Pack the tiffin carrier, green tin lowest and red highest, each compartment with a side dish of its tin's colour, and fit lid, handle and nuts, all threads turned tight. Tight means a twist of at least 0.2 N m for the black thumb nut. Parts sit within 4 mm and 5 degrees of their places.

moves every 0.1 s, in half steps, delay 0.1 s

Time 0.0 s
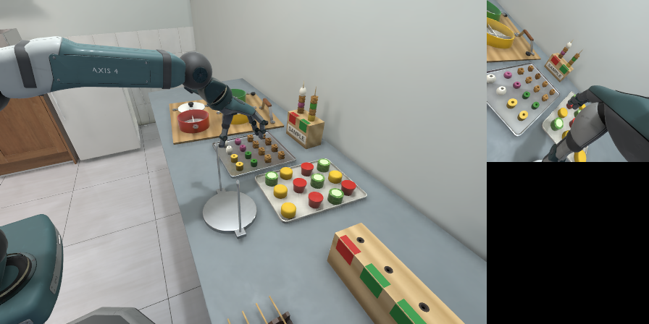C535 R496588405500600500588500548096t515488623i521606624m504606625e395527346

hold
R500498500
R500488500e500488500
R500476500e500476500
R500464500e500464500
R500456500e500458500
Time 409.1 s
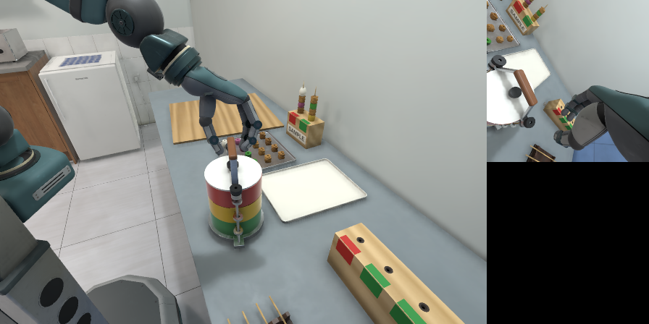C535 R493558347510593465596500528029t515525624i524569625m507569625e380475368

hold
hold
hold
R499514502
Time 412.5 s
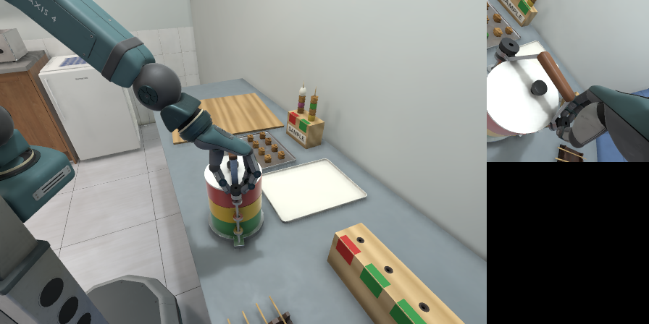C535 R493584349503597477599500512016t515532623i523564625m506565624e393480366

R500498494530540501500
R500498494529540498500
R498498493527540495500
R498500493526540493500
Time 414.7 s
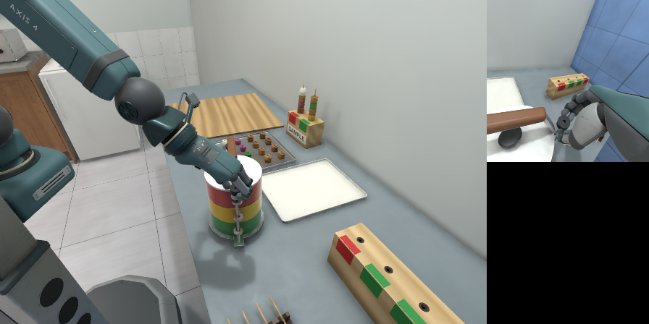C535 R493584348522594528579500438025t514528623i524569625m507567624e391479364

hold
R500500500497496501500i500501500
R504498501486480510500m500501501
R505498504470460517500
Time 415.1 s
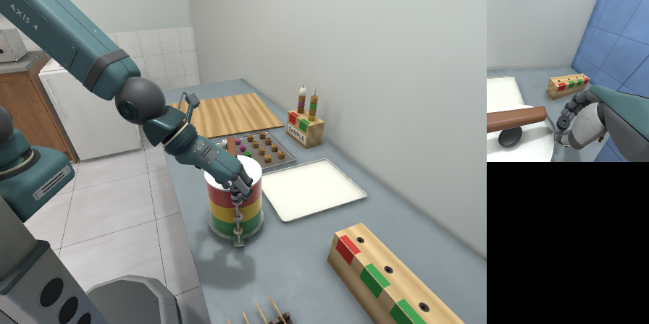C535 R493584348520594526580500440028t515525624i524569625m507568625e391479364

R506498507458440521500
R505500508448426519500
R503500510444420513500
R500500511442422506500
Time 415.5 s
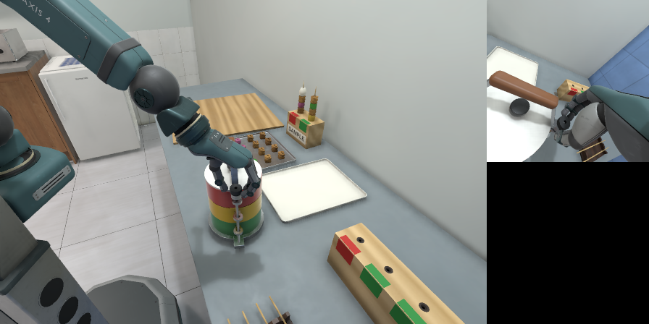C535 R493584348501600499598499481029t515525624i524569625m507569626e393480364

R498500512447430499500
R496502509455444494500t500505500i500494500m499494500
R496502505474468495500i500489500
R499500502490488498500t500505500i500495500m500494500
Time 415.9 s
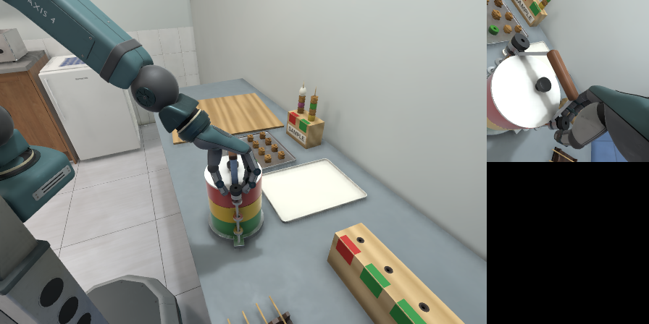C535 R493584349510594466596500527024t515527624i524567626m506566626e393479366

Rt500504500i500501499m500500499
Rt501500500i500496499m500498499
Rt501511497i499490498m500493497
Rt502520493i498485496m499487495
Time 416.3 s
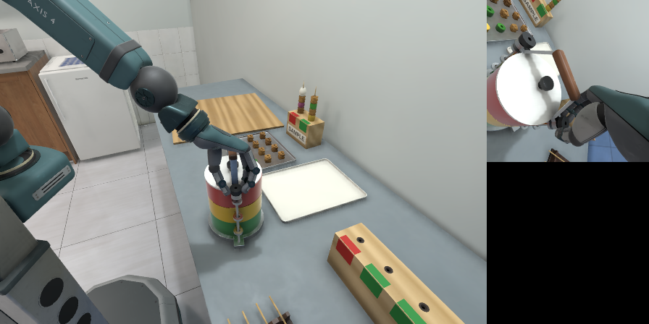C535 R493584349511593465596500529020t515530625i524565626m506565626e392479366

Rt502524491i497484495m499486495
Rt503527489i497483494m499486494
Rt504529487i497482493m500485493
R498500499502502501500
R501500498510512502500
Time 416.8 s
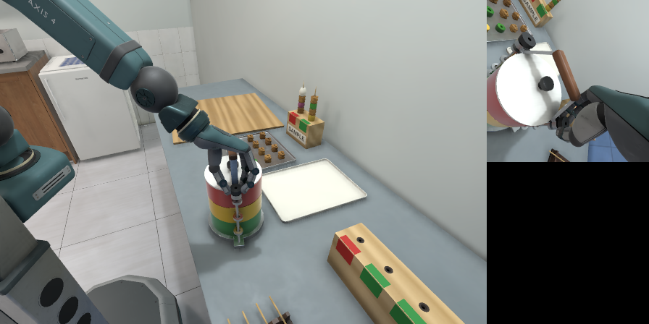C535 R493584349511593465596500529016t515532624i525563625m506563625e392479366

R501498498518522504500i496483494
R500498496526530505500
R500498494528538504500
R500498494531540503500
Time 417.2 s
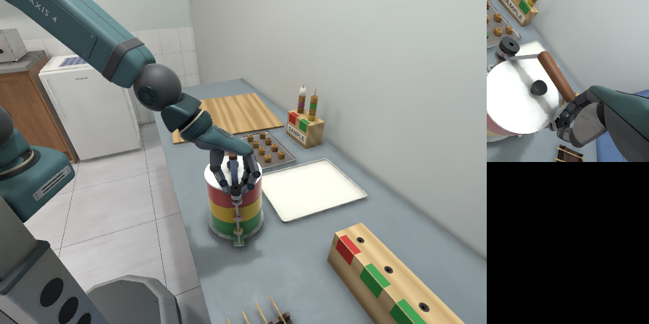C535 R493584349503597477599500513015t512532624i525562625m506563625e393480366

R498498493530542501500
R498498493529542498500t510529487
R497498492529542496500
R497498492527542495500
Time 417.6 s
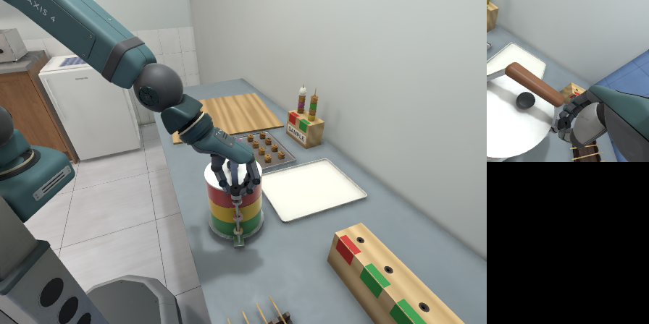C535 R493584349500600498599500484015t510532623i525561625m507563625e394480365

R496498494528540493500t512529488
R496500494527538491500
R496500494525536490500
R495500496524534488500
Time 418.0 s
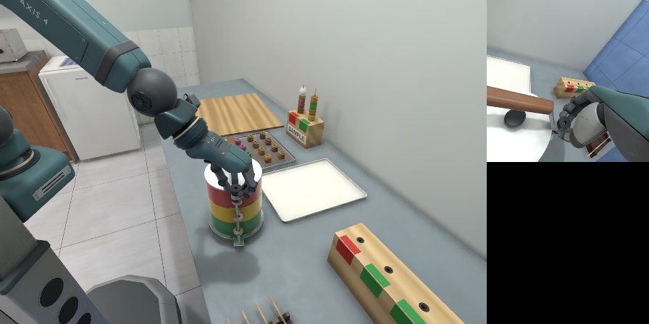C535 R493584348507599515591500458015t511532623i525562626m507563625e393480364

R494500498522530487500
R494500498517524489500t512529487i496483493
R496500499514518492500
R498500499508512495500
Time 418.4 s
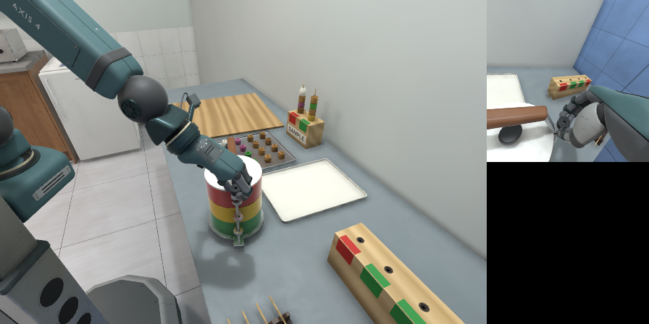C535 R493584348519595526581500441015t512532623i524562626m507563625e392479364

Rt509522492i498486495m499488496
Rt503508498i500495499m500496499
Rt499499500i500501500m500501500
Rt499497500i499503500m500503500
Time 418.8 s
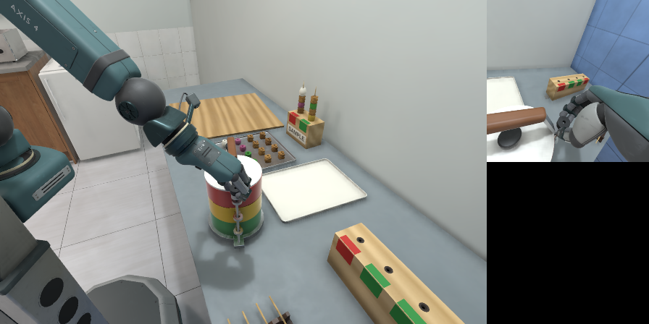C535 R493584348521594527579500439017t512531624i525563626m507563625e391479364

R499500502t500496500i499505500m500505500
Rt502494500i500506499m500507500
Ri500504499
Rt502497501i500501500m500501501
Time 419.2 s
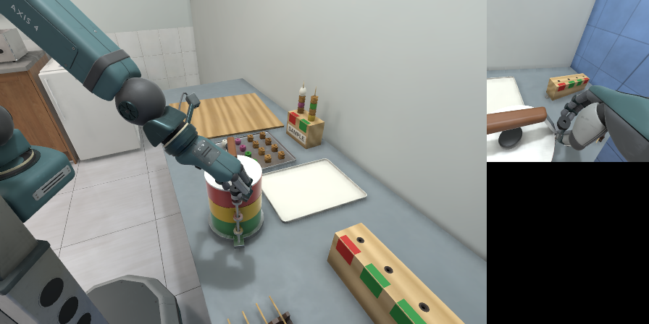C535 R493584348522594528579500438028t513526624i524569626m507570625e391479364

R501500498t502499501
Ri500499500
hold
hold
R501498503486480510500
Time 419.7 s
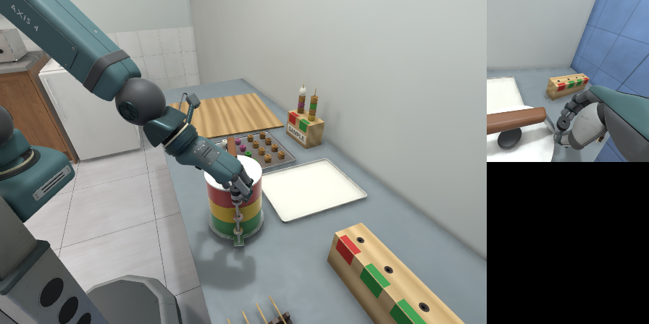C535 R493584348522594528579500438030t515524624i524569625m507570626e391479364

R505498504470458518500
R506498507455438522500
R505498510450426520500
R502498511444422513500
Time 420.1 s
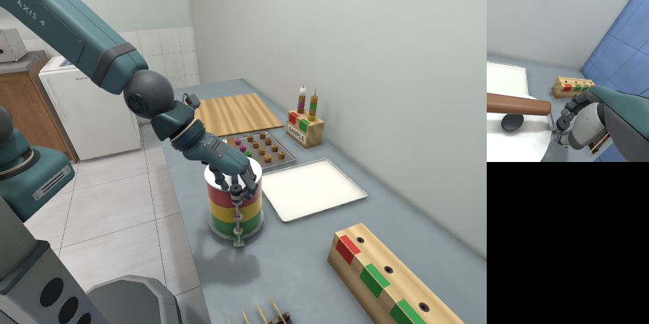C535 R493584348506599513592499461030t515524625i524569625m507569626e393480364

R500500511445422505500
R498502510448430497500
R497502507455444494500t500506500i500494500m500494500
R496502505474468495500t500511500i500490500
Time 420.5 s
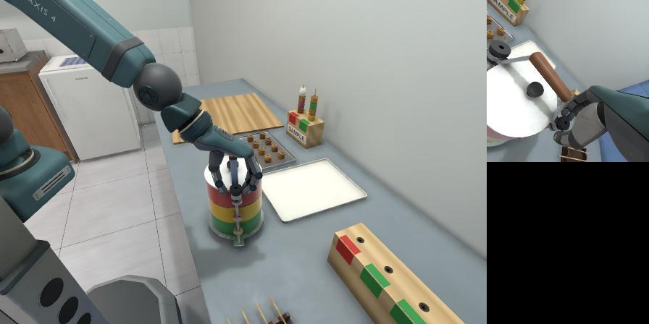C535 R493584348504597475599499515030t515524625i524569625m507569626e393480366

R499500502490488498500t500505500i500495500m500494500
Rt500505499i500500499m500498499
Rt501511496i499492497m499493497
Rt502523492i498486496m499488495
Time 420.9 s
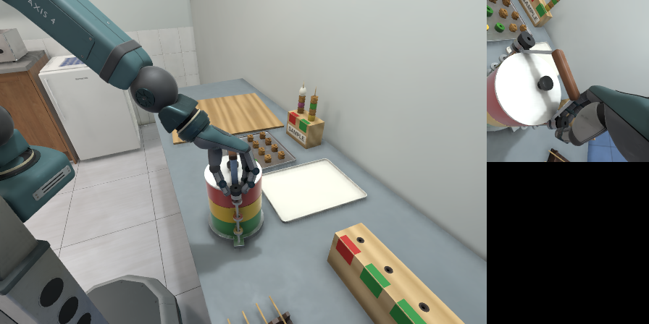C535 R493584348511593465596500529020t515530625i524565626m507564626e392479366

Rt503524491i498485496m499487495
Rt503521492i497487496m499489495
R497500501502502501500t503522492m499490496
R498498499510510502500
R501498498518522504500t504523491i498486495m500490495
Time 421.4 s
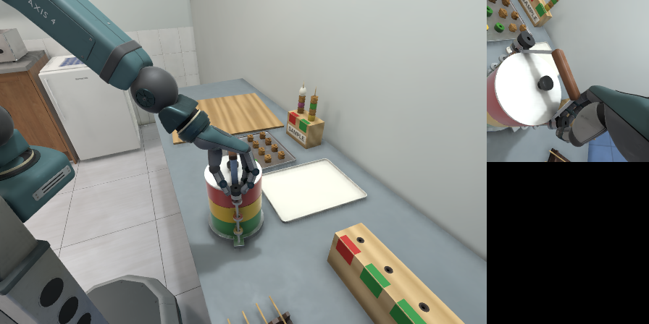C535 R493584348510593465596500528016t514532624i524564626m506563625e392479366

R501498496526532505500t505526490i498485495m500488495
R502496494528538504500t506529488i498484495m500486494
R500496494529540502500t507531487m499486494
R498498493530540501500t509531487
